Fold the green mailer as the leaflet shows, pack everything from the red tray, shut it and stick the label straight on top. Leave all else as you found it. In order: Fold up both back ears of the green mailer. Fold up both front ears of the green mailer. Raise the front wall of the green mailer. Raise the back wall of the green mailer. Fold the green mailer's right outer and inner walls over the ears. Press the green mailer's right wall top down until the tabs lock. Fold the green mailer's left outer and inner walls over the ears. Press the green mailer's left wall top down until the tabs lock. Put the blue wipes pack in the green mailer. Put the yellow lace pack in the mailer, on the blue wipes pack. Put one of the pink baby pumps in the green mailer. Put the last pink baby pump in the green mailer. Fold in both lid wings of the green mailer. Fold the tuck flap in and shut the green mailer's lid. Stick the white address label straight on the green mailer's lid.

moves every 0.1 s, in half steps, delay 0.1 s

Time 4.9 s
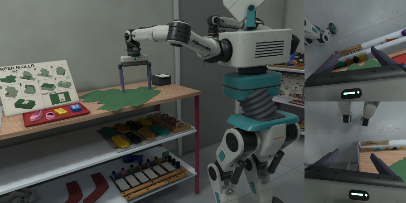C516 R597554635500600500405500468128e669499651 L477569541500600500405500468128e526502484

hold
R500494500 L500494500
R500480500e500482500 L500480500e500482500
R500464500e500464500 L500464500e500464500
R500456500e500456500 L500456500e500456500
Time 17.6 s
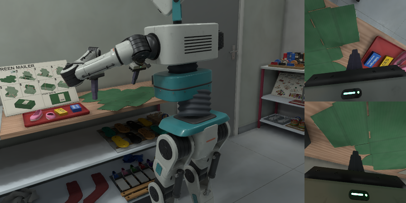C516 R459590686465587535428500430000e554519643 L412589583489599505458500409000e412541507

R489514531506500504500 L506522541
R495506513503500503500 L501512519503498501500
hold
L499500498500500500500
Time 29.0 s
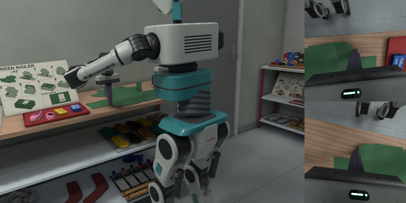C516 R517596636501600501417502445000e589516648 L434596579499600499418498443000e413543509

R481472486 L521474513e492478518
R487484488497500503500 L515482511e493482509
R503502501493500509500 L500502500505502491500e493488477
R518520512489498515500 L485522489511500485500
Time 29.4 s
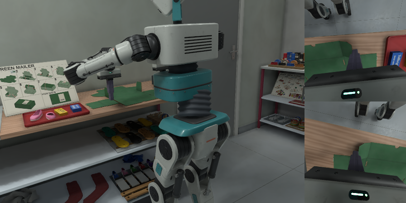C516 R515590634501600501417501445000e587512648 L436590581498600499418498443000e412539512

R523544514489500515500 L478544483512500482500
R518556512491500515500 L481554486511500485500
R509540507493500509500 L489540494
R504514505
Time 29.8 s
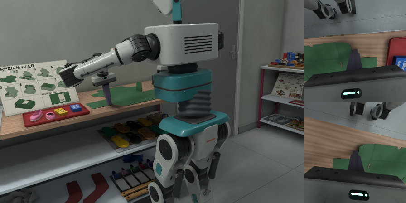C516 R518598636490599493418488445000e599518647 L432598578510599507418512444000e411540500

hold
hold
R491500493499500503500 L509500507503500497500
R482498488497502508500 L517498515507502491500
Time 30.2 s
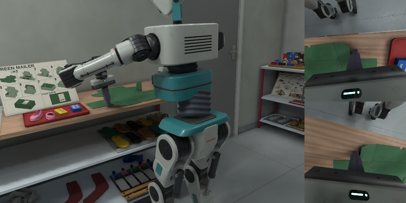C516 R519600637488599492418486445000e600519647 L432600578511599508418513444000e412540499

R484492487489502515500 L517492515512502482500
R487482490484500524500 L513482510516500476500
R481472486483500527500 L521472513518500475500
R473468483484500524500 L527468517516500476500
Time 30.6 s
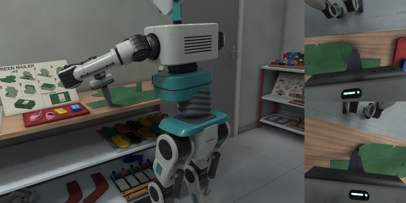C516 R516598635478596486420474447000e605520645 L435598580522596515420527446000e412540495

R467472477489500515500 L533472523510500483500
R464478476494500507500 L534478525
R463476474500498500500 L536476524500500500500
R466476475505500496500 L536478524498500505500
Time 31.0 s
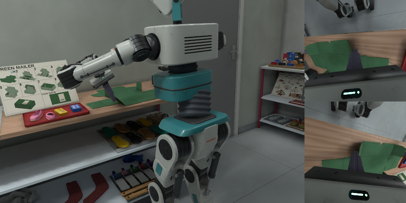C516 R510592631467592478423460449000e607520645 L441592584533592522424540449000e412540495

R461484473508500493500e439482514 L539484527495500509500
R456494473506500489500e424480514 L543492530494500511500
R456504471506500489500e422490510 L543504530492500512500
R457514470509500490500 L543516530491500510500
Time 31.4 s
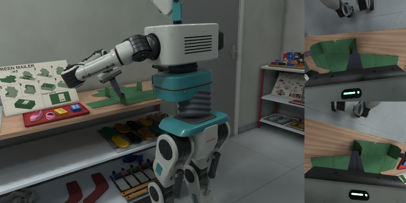C516 R502589625472594482421467448000e594517648 L449588590528594519422534448000e412541506

R462526475509500490500 L539526527493500509500
R467534479506500489500 L533534521494500511500
R477540486505500491500 L523538514493500509500
R485538491506500493500 L515536509495500509500
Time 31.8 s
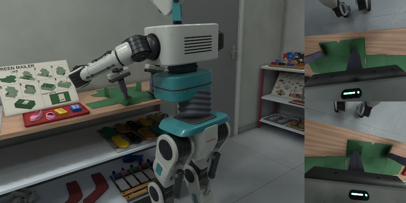C516 R493593619481597487419477446000e578518648 L458594595519597513419523446000e415545519

R494524496 L506526504
R500512500
R503508501 L497508499
R504510500
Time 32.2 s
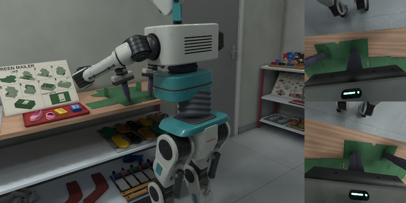C516 R491598618484598490418481445000e573519648 L460598597515598511418519445000e417546523

hold
R505506502 L494504496
R506488504 L479486487498500501500
R507462506499502498500 L463464474497496503500
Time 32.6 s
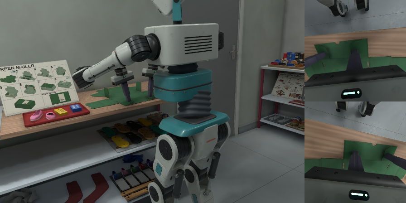C516 R491598618483598490419480445000e573519648 L459598597516598511418520446000e417547522

R498434505496508502500 L453444459493482505500
R486424508493520503540 L446442442489462505500
R461440510485544500540 L453462437487438501500e481470447
R435462510478564498540 L469484441488422498500
